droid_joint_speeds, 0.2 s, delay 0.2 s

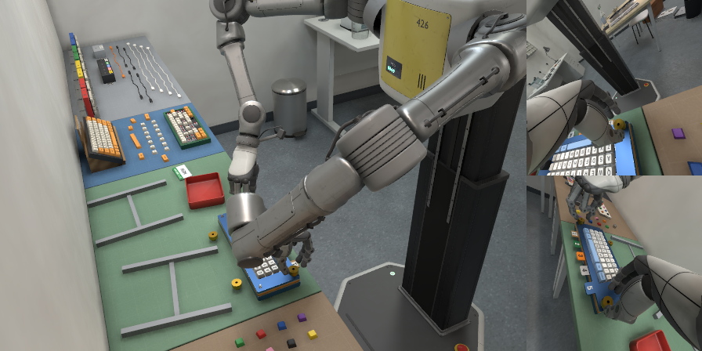R joints 78 56 -129 114 -16 -26 110, 511 -147 72, -1 1 -100, 71 71 0, 30, tips 15 27 134, 25 73 136, 7 74 135, -11 43 71. L joints 81 37 -120 73 -39 65 39, 511 138 70, 1 -1 -100, 97 26 0, 30, tips 15 -28 134, 26 -73 136, 7 -74 135, -11 -43 71. Torso joints 849. Base. Camera 826 829 854, -29 -77 -57, -92 39 -7

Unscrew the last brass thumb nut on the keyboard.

[-0.25, -0.42, 0.46, 0.23, 1.07, -1.72, 1.14, 0.71, 0.000, 0.000, 0.000, 0.000, 0.000, 0.000, 0.000, 0.000, 0.000, 0.000, 0.000, 0.000, 0.27, -0.35, -0.17, 0.19, -0.82, 0.17, -1.07, 0.71, 0.000, 0.000, 0.000, 0.000, 0.000, 0.000, 0.000, 0.000, 0.000, 0.000, 0.000, 0.000, 0.002, 0.000, 0.000, 0.00]
